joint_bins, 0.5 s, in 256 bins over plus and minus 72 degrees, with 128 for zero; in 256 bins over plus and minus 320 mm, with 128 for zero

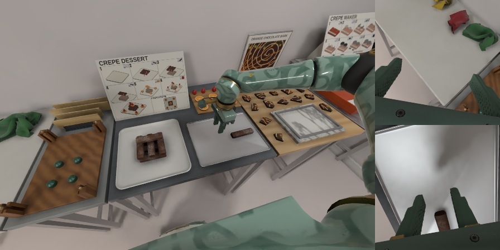R joints 100 49 -114 106 -116 83 -57, 450 -245 97, 0 1 -100, 100 1 0, 39. L joints 118 129 -74 127 101 -100 -119, 240 642 372, 58 50 -65, 65 -76 -1, 102. Torso joints 377. Base. Head -15 50. Camera 127 -20 549, 62 -17 -77, -26 -97 0

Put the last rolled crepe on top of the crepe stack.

132 153 123 128 128 127 102 97 128 128 128 128 128 128 128 237 128 128 128 128 128 128
